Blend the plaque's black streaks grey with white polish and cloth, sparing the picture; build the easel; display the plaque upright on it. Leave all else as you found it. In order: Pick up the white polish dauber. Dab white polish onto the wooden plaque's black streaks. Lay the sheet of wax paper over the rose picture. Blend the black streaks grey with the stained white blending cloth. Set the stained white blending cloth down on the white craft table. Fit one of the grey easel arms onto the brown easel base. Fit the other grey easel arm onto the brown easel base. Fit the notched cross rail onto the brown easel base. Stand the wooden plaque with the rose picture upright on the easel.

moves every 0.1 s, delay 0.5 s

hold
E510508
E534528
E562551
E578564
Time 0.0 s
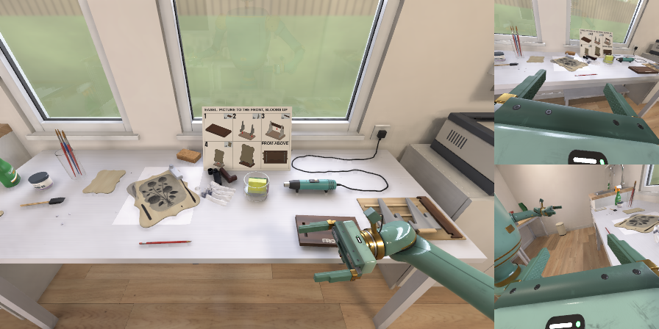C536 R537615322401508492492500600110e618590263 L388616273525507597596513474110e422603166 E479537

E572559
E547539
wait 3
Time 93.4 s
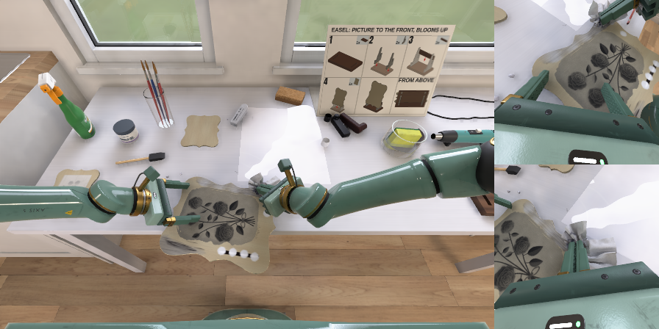C553 R514641332451567556575500566002e600561296 L464640322571563532541500409100e381557274 E500554

R481501505
R462501510
R451501512e456505523
R451501511
R451501511
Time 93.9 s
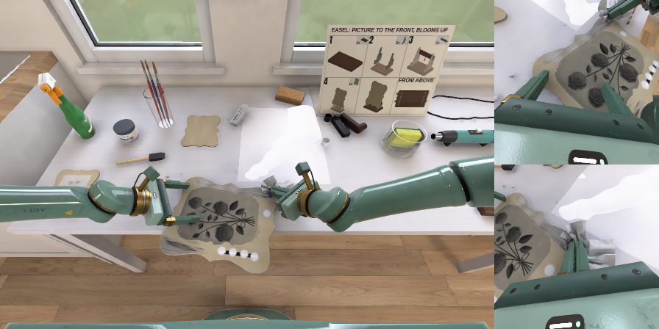C553 R522641330451567556575500566002e606560292 L464640322571563532541500409100e381557274 E500554

R451501511
R451501510
R451501510
R451501511
R451501511
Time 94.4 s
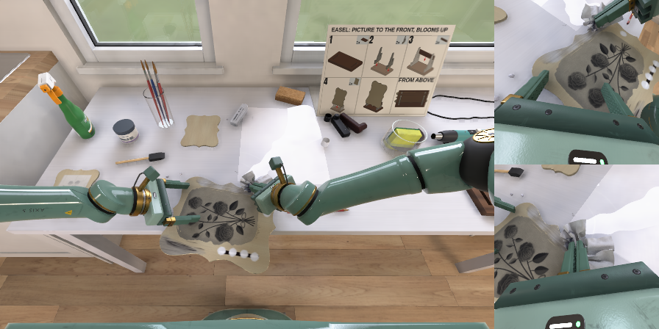C553 R504640335451567556575500566002e590562300 L464640322571563532541500409100e381557274 E500554

R451500511
R458501509
R491501502
R527501494
R548501491
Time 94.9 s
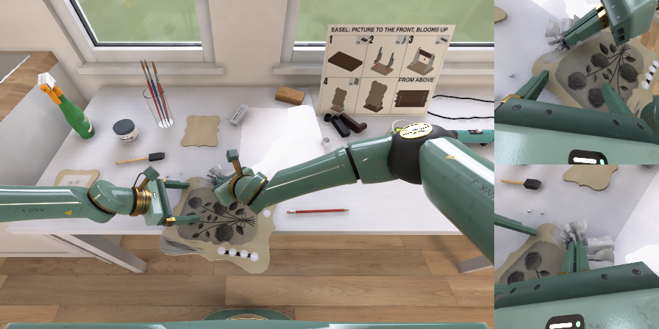C553 R479641340451567556575500566002e566564304 L464640322571563532541500409100e381557274 E500554

R551501490
R550501489
R550501490
R551501490
R551501490e545493490
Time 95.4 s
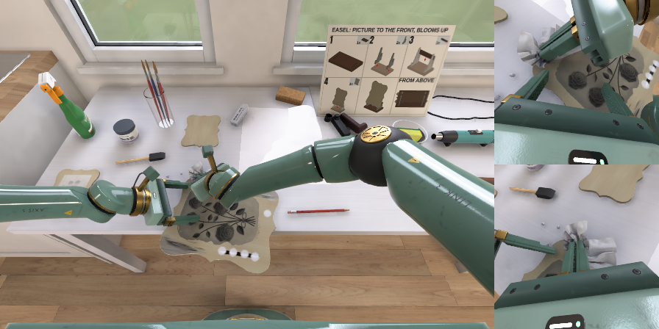C553 R469640342451567556575500566002e556565304 L464640322571563532541500409100e381557274 E500554

R550501489e544492488
R550501489
R550501489
R547501490
R530501494
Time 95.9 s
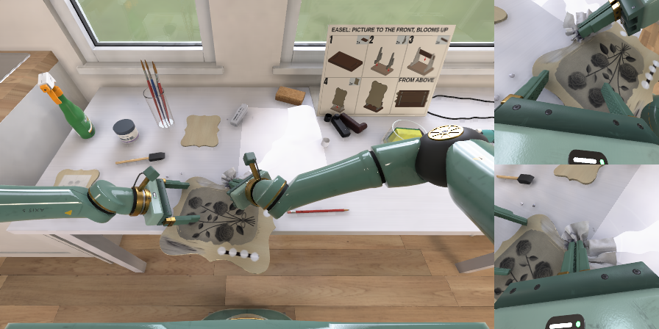C553 R494640336451567556575500566002e581564302 L464640322571563532541500409100e381557274 E500554

R512501498
hold
hold
hold
hold
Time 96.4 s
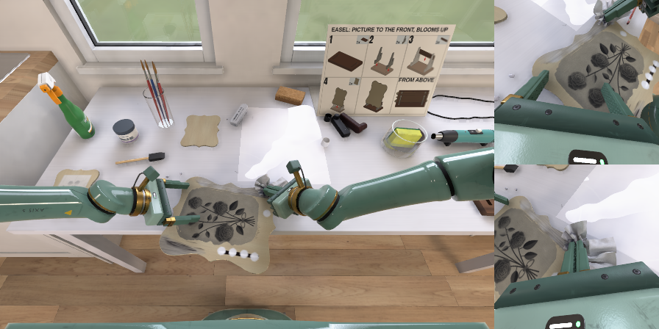C553 R519640331451567556575500566002e603560294 L464640322571563532541500409100e381557274 E500554

R500489497
R498479493
R492482482
R487494473500499500500
R489507477
R495515488
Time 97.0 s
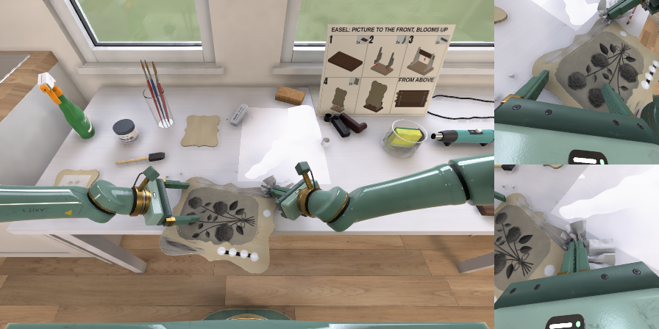C553 R522640330451567556575500566002e606560293 L464640322571563532541500409100e381557274 E500554

R498516496
R499512496
R497506484
R496502474
R500501494
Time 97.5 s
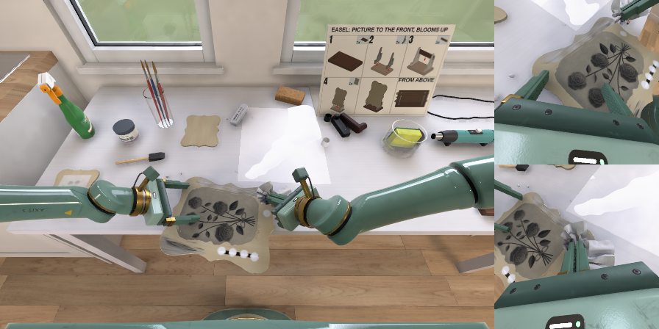C553 R518636321451567556575500566002e606560293 L464640322571563532541500409100e381557274 E500554

R503501518
R501501507e498495504
R497501483
R499501494
R503501517
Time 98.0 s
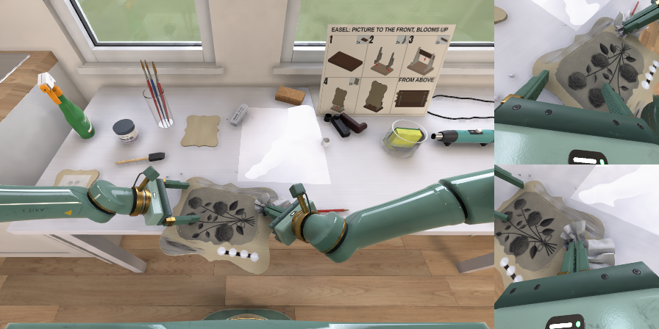C553 R517640314451567556575499566002e605566290 L464640322571563532541500409100e381557274 E500554

R501501506
R496499479
R495488474500499500500
R497477483500498500500
R496479479499493500500
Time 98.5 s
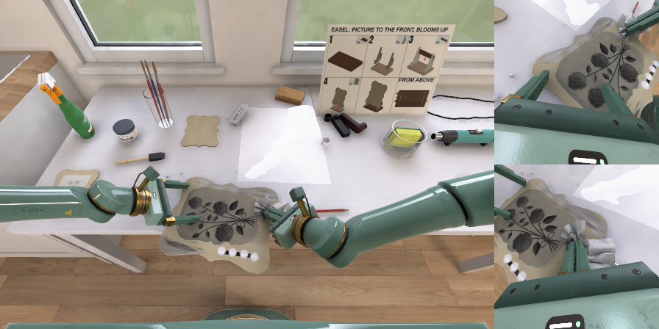C553 R517640315451567556575500566002e605566291 L464640322571563532541500409100e381557274 E500554

R494488466499488500500e506492499
R493494456500485500500e507502493
R492499454500484501500e508509489
R491508463500487501500
R490516476500492500500
